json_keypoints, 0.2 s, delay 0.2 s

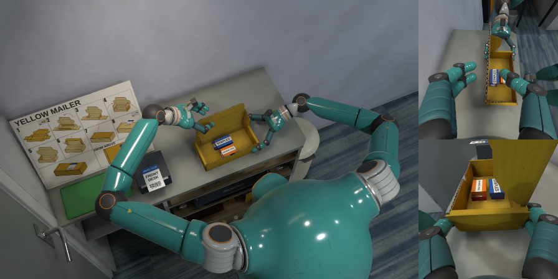R 445 -62 881, 0 92 -40, 100 1 1, 104, tips 0 -60 146, 12 60 147, -12 61 147. L 488 82 1051, 5 -75 -66, -100 -2 -5, 41, tips 0 29 145, 12 -29 146, -12 -28 146. Base. Camera -247 338 2332, 45 -16 -88, -39 -92 -4
{"right": {"points": [445.4, -171.6, 929.5, 382.9, -62.2, 880.8, 506.8, -61.1, 881.8], "thumb": [0.0, -60.4, 146.0], "index": [11.5, 60.4, 146.8], "middle": [-11.5, 60.8, 146.7]}, "left": {"points": [481.2, 172.7, 1129.9, 457.1, 81.7, 1049.5, 518.0, 83.2, 1052.7], "thumb": [0.0, 29.5, 145.3], "index": [11.5, -28.8, 146.1], "middle": [-11.5, -28.5, 146.3]}, "base": [0.0, 0.0, 0.000]}

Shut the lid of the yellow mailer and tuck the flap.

{"right": {"points": [445.4, -171.6, 929.2, 390.4, -62.1, 880.6, 499.4, -61.2, 881.6], "thumb": [0.0, -33.4, 147.0], "index": [11.5, 35.8, 148.1], "middle": [-11.5, 38.5, 147.9]}, "left": {"points": [480.9, 158.6, 1128.5, 457.0, 72.7, 1042.5, 518.3, 74.0, 1046.0], "thumb": [0.0, 30.4, 145.2], "index": [11.5, -28.3, 146.1], "middle": [-11.5, -28.2, 146.2]}, "base": [0.1, 0.0, 0.000]}
